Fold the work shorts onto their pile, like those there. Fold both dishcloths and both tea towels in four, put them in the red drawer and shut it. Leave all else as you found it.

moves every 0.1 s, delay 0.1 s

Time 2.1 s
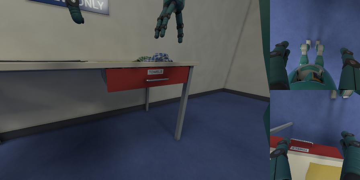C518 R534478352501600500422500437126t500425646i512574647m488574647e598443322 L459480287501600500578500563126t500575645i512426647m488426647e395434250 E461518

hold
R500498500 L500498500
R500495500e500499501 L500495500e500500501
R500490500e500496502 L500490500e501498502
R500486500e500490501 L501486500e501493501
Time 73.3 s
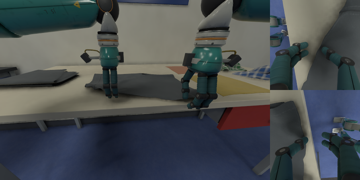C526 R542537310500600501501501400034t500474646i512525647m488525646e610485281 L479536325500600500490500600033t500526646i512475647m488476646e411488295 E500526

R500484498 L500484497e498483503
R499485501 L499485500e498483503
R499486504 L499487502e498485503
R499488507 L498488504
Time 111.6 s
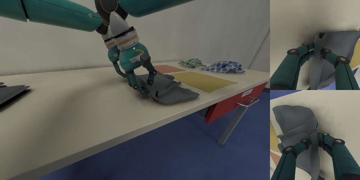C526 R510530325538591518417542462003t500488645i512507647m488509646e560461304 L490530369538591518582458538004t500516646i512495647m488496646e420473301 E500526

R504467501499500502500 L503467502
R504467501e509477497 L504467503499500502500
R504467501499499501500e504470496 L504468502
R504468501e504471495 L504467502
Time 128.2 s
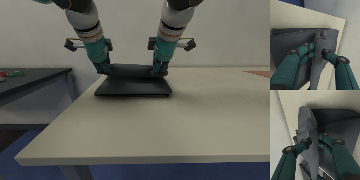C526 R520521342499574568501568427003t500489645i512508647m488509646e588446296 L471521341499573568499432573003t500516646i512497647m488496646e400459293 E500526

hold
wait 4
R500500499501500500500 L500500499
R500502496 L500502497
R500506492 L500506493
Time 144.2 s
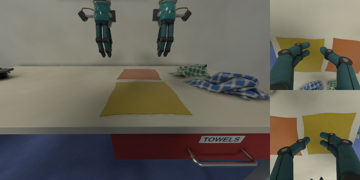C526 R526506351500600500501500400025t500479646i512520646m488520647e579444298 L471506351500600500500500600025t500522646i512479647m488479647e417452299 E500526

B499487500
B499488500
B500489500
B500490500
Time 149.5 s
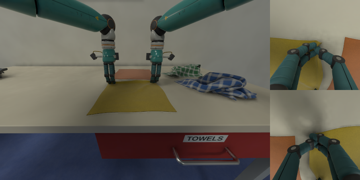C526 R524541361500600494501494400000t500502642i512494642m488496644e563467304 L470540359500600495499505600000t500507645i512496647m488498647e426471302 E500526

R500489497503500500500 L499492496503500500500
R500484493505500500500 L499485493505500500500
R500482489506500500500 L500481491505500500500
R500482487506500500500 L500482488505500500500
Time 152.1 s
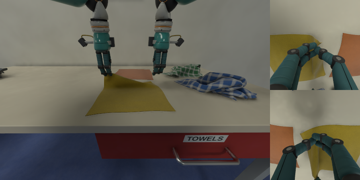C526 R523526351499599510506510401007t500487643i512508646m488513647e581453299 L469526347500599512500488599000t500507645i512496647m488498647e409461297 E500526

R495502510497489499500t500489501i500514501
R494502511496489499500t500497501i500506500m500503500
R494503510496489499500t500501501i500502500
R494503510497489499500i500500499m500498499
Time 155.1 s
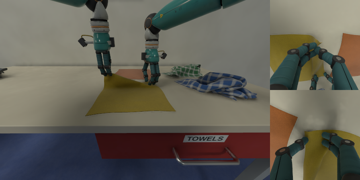C526 R517540360501600498541498409034t500474645i512525647m488525647e562466304 L469526347500599512500488599000t500507645i512496647m488498647e409461297 E500526

hold
R500502499498500499500t500504500i500496500m500495500
R501501498497500499500t500505500i500495500m500494500
R501502497t500505500i500495500m500494500
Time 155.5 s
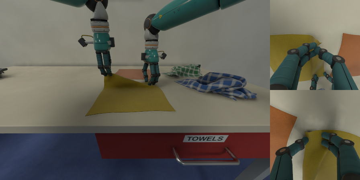C526 R518540360501600497541497409030t500476646i512523647m488522647e561467304 L469526347500599512500488599000t500507645i512496647m488498647e409461297 E500526

R502502496t500505500i500495500m500494500
R502502496t500505500i500495500m500494500
R502502496499500499500t500505500i500495500m500494500
R502502496t500505500i500495500m500494500
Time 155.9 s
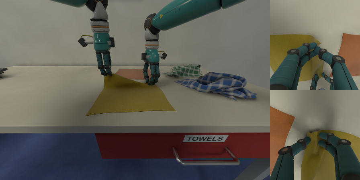C526 R518540359502600496541496409017t500482646i512516647m488514647e562466304 L469526347500599512500488599000t500507645i512496647m488498647e409461297 E500526

R502502496t500505500i500495500m500494499
R502502496t500505500i500495500m500494499
R502502496t500505500i500495500m500494500
R502502497t500505500i500495500m500495500
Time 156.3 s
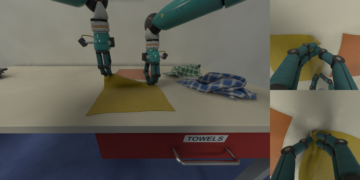C526 R519540357502600496541496409007t500486646i512511647m488508647e563466303 L469526347500599512500488599000t500507645i512496647m488498647e409461297 E500526

R502502498t500505500i500495500m500495500
Rt500505500i500495500m500494500
Rt500506500i500494500 L500500500
R501503499t500501499i500494499
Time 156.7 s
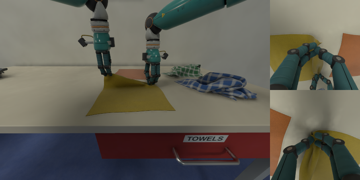C526 R519540357502600496541496409000t500489647i512507648m488505648e564466303 L469526347500599512500488599000t500507645i512496647m488498647e409461297 E500526

Rt500504498i500497499m500496498
Rt500515493i500490495m500488494
Rt500525487i500483491m500480490
Rt500531482i500477487m500475486
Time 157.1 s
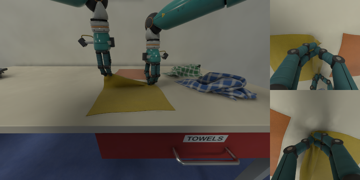C526 R519540357502600496541495409000t500490646i512505647m488503647e564466303 L469526347500599512500488599000t500507645i512496647m488498647e409461297 E500526

hold
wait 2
R503498497502502500500 L500499500
R504492494505505501500e519486498 L500498499
R505486490509508501500 L501496497501500500500
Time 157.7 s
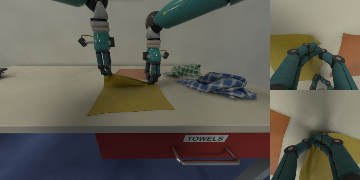C526 R519539356502600498539498408000t500492646i512505647m488502647e566465303 L469526347500599512500488599000t500507645i512496647m488498647e409461297 E500526

R505480487511509501500m500479487 L500496495502500500500
R505479484511509502500 L500496493503500500500
R505481482510509502500 L501496490504500500500
R505483480508508502500 L501495485506500500500
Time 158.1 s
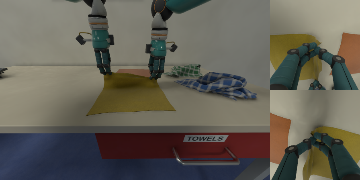C526 R522530349500599516525516404000t500501642i512499644m488494643e581453299 L470524344500599517500483599000t500507645i512496647m488498647e406459296 E500526

R504484478507507502500t500518488i500484491m500486492 L501494480507500500500
R504487476507507502500 L501494476507500500500
R503490476507506501500 L501496475507500500500e488493493
R503495478506504501500t500502500i500497499m500504501 L501499476507500500500e491494494
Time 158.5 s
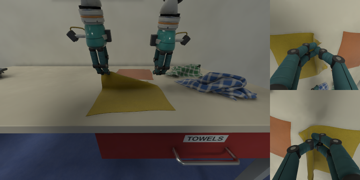C526 R523524339499596528515528405000t500501641i512499644m488492642e589447295 L470521334500596528500472596000t500506645i512496647m488498647e400457293 E500526

R503499481506503501500 L501502477506500500500
R502503481506502500500t500499501i500500499m500507502 L501506476505500500500
R501506481505501500500t500497501i500501500m500507502 L501510476505500500500
R501509482505501500500 L500513477506500500500
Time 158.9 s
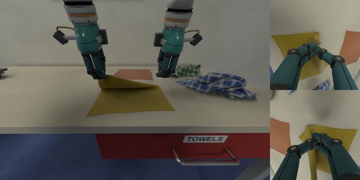C526 R524524332500593536512536407000t500501642i512502645m488496643e592446293 L471523325500593536500464593000t500506645i512496647m488498647e398457291 E500526

R501511483506501500500t500498500i500498499m500504502e502502500 L500515478506500500500
R500510488505500500500t500496501i500499500m500506503 L500513483504500500500
R499507493t500494502i500501501m500508504 L500509489502500500500
R500505496501500500500 L500505495501500500500
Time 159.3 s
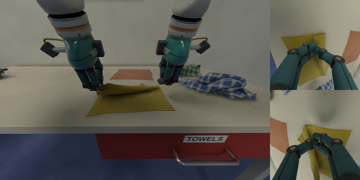C526 R524529325500590543511543410000t500500642i512502646m488496643e593448293 L471529316500590543499457590000t500506645i512496647m488498647e397462291 E500526

Rt500494502
Ri500502501
Rt500494502m500509504
hold
Rt500494502m500510504
R499500503498499500500t500490502i500506501m500514504
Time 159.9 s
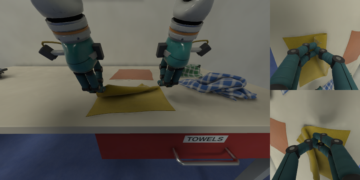C526 R524529325500590544511544411000t500500641i512502646m488496643e593448293 L471529316500590543500457590000t500506645i512496647m488498647e397462291 E500526

R497499508496497499500t500480503i500516502m500523505
R494497513494495498500t500472503i500520502m500531506
R491496518492493498500t500470504i500521501m500530506
R490495520490491498500t500483501m500520502
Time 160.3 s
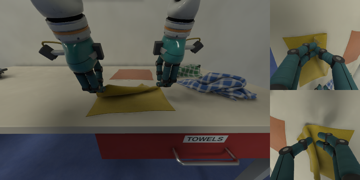C526 R522528330499594535518535408028t500475644i512521648m488520648e590447295 L471529316500590543500457590000t500506645i512496647m488498647e397462291 E500526

R489495521490491499500t500495501i500507500m500509500 L500500500501500500500
R490495521491491499500m500504500
R490496521491491498500t500502500i500500499
R490495521491491498500t500502500m500499499
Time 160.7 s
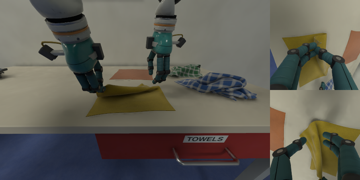C526 R518527338498597522530522407041t500470645i512527648m488528648e586448297 L471529316500590544500456590000t500506645i512496647m488498647e397462291 E500526

R490496521491492498500
R490496521491492498500i500499500
R490496520491491498500m500499500
R492497517492492498500t500501501
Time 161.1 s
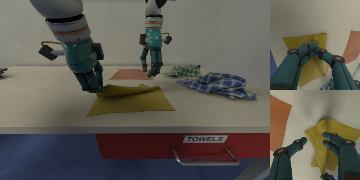C526 R513524348499600505544505410038t500472645i512526647m488527647e572452301 L471529316500590544500456590000t500506645i512496647m488498647e397462291 E500526

R494498512495495499500
R497499506498498499500m500499500
Rt500501500
hold
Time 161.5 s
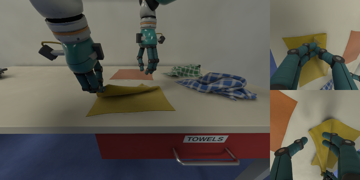C526 R511524351500600500548500412037t500473646i512526647m488526647e566454302 L471529316500590544500456590000t500506645i512496647m488498647e397462291 E500526

R500500501500500500500
hold
R500500500
hold
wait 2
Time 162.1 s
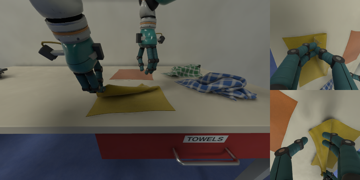C526 R511524351500600500548500412036t500473645i512526647m488526647e566454302 L471529316500590544500456590000t500506645i512496647m488498647e397462291 E500526

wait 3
R499501499500496500500
R498502498500493500500
R497505496499489499500
R496508496499486499500
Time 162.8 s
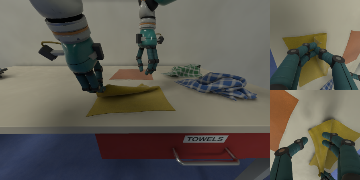C526 R511524351500600500555500416036t500473645i512526647m488526647e566454302 L471529316500590544500456590000t500506645i512496647m488498647e397462291 E500526

R496511496499485499500
R497513496499485499500
R498516497499485499500
R499518499499486499500
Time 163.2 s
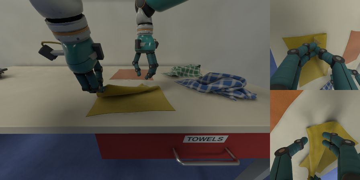C526 R509530349502600498573497431036t500473645i512526647m488526647e564457303 L471529316500590544500456590000t500506645i512496647m488498647e397462291 E500526

R499521500499491499500
R499522500499495499500
R500518500
R500512500
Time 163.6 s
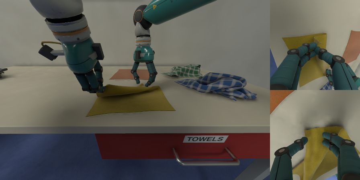C526 R509538349504600497581495441036t500473645i512526647m488526647e562462303 L471529316500590544500456590000t500506645i512496647m488498647e397462291 E500526

R500506500
R500502500
hold
hold
R502501499t500504501i500494500m500494500e502496500
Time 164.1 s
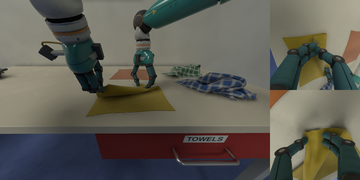C526 R509541349504600497581495441036t500473645i512526647m488526647e561464303 L471529316500590544500456590000t500506645i512496647m488498647e397462291 E500526

R503501498 Le501497501
R504502497t500505500i500494500m500494500
R504502497t500506500i500494500m500494500
R504502497t500507500i500494500m500494500
